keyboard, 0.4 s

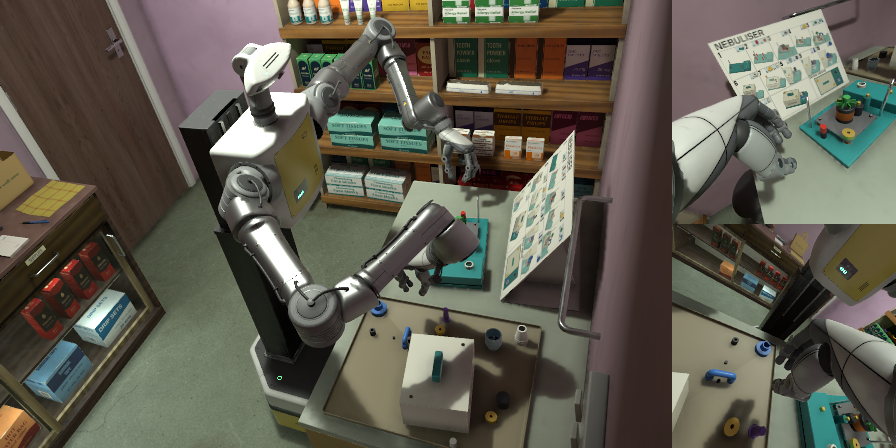R 13 1043 930, -3 100 3, -79 -4 62, 23, tips 15 31 135, 26 70 136, 6 70 135, -11 43 71. L 196 1060 1382, -12 93 -36, -83 11 54, 32, tips 15 -27 134, 26 -75 135, 7 -75 135, -11 -44 71. Base. Camera 1168, -12 65 75, 98 18 0

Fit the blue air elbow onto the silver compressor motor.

R> a28 f33 s49 q14 x1
